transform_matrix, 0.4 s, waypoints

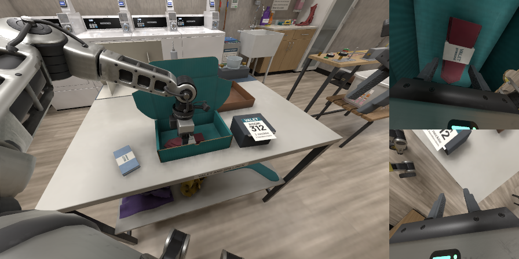R 511 -270 226, 13 16 -98, 98 9 15, 44. L 419 179 19, -6 9 -99, -83 -56 0, 72. Base. Camera 118 26 395, 69 23 -69, 32 -95 0
right matrix: -0.112 0.985 0.133 0.511 0.983 0.090 0.162 -0.270 0.147 0.149 -0.978 0.226; gripper: 0.044
left matrix: 0.556 -0.829 -0.061 0.419 -0.824 -0.559 0.088 0.179 -0.107 0.002 -0.994 0.019; gripper: 0.072
base: 0.000 0.000 0.000

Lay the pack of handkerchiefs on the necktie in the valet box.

left matrix: 0.556 -0.829 -0.061 0.415 -0.825 -0.559 0.087 0.177 -0.106 0.002 -0.994 0.091
